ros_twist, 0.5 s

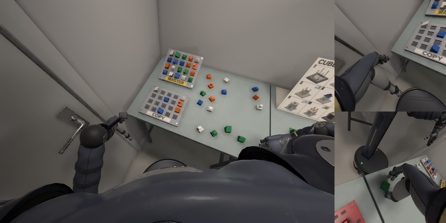R 140 -501 39, 0 0 -100, -6 100 0, 39, tips 15 20 124, 24 73 125, 7 74 125, -10 40 66, -21 39 60. L 355 154 93, -5 -32 -94, -91 -37 17, 96, tips 15 12 123, 21 -106 124, 4 -106 125, -13 -107 122, -28 -104 102. Base. Camera 114 -11 653, 47 -8 -88, -17 -99 0

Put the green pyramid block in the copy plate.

right_twist: {linear: {x: 0.000, y: 0.001, z: -0.035}, angular: {x: 0.00, y: 0.00, z: 0.00}}
right_gripper: {position: 0.027}
right_thumb: {thumb_x: 0.000, thumb_y: 0.013, thumb_z: 0.001}
right_index: {index_x: 0.000, index_y: -0.015, index_z: 0.001}
right_middle: {middle_x: 0.000, middle_y: -0.016, middle_z: 0.001}
right_ring: {ring_x: 0.000, ring_y: 0.000, ring_z: 0.000}
right_little: {little_x: 0.000, little_y: 0.000, little_z: -0.002}
left_twist: {linear: {x: 0.000, y: 0.000, z: 0.000}, angular: {x: 0.00, y: 0.00, z: 0.00}}
left_gripper: {position: 0.096}
left_thumb: {thumb_x: 0.000, thumb_y: 0.000, thumb_z: 0.000}
left_index: {index_x: 0.000, index_y: 0.000, index_z: 0.000}
left_middle: {middle_x: 0.000, middle_y: 0.000, middle_z: 0.000}
left_ring: {ring_x: 0.000, ring_y: 0.000, ring_z: 0.000}
left_little: {little_x: 0.000, little_y: 0.000, little_z: 0.000}
cmd_vel: {linear: {x: 0.000, y: 0.000}, angular: {z: 0.000}}
